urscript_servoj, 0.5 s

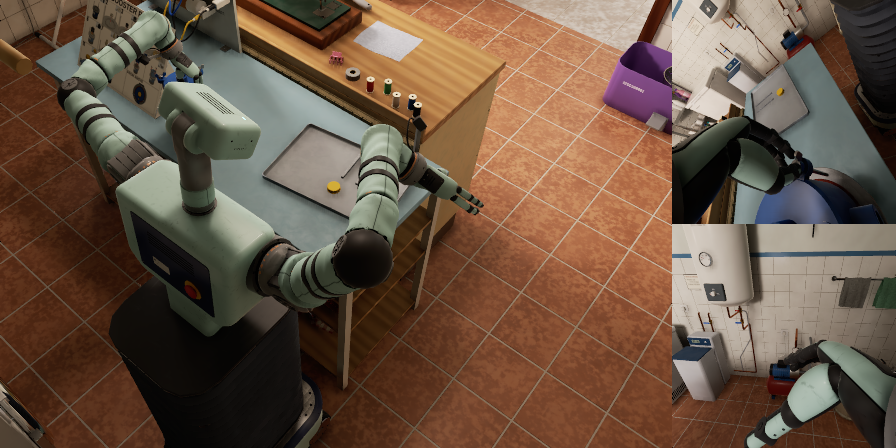R joints 24 147 7 130 -118 105 -50, 369 -392 480, 68 -20 -71, -26 -96 2, 81, tips 13 -10 103, 18 89 104, 3 90 105. L joints 22 89 -7 84 148 -103 -34, 412 490 238, -4 12 -99, -38 92 13, 3, tips 17 -33 102, 20 -54 106, 5 -43 101. Torso joints 270. Base. Camera -447 -715 1438, 49 38 -79, 63 -78 1
servoj([0.4157, 2.5591, 0.1162, 2.2624, -2.0670, 1.8297, -0.8783]) # right
rq_move(0) # right
set_thumb([0.013, -0.010, 0.103]) # right
set_index([0.018, 0.089, 0.104]) # right
set_middle([0.003, 0.090, 0.105]) # right
servoj([0.3801, 1.5545, -0.1299, 1.4649, 2.5898, -1.8046, -0.5973]) # left
rq_move(246) # left
set_thumb([0.017, -0.033, 0.102]) # left
set_index([0.020, -0.054, 0.106]) # left
set_middle([0.005, -0.043, 0.101]) # left
set_torso([0.270])
set_base([0.000, 0.000, 0.0000])

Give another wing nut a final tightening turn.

servoj([0.3648, 1.6129, -0.1033, 1.4806, 2.6377, -1.8036, -0.5551]) # left
rq_move(171) # left
set_thumb([0.013, -0.020, 0.104]) # left
set_index([0.019, -0.058, 0.105]) # left
set_middle([0.006, -0.058, 0.105]) # left
set_base([0.000, 0.000, 0.0007])
